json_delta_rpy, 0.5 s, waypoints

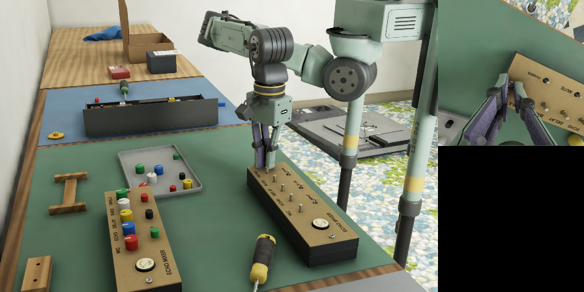R 492 124 65, 0 0 -100, -40 92 0, 8. Base. Camera 854 943 487, -27 -88 -40, -95 30 -1

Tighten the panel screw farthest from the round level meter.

{"arm": {"position": {"x": -1.5, "y": -6.4, "z": -0.1}, "rotation": {"roll": -0.3, "pitch": -0.1, "yaw": -66.4}, "grip": 0.00}, "base": {"forward": 0.4, "left": 0.2, "turn_left": 0.0}}
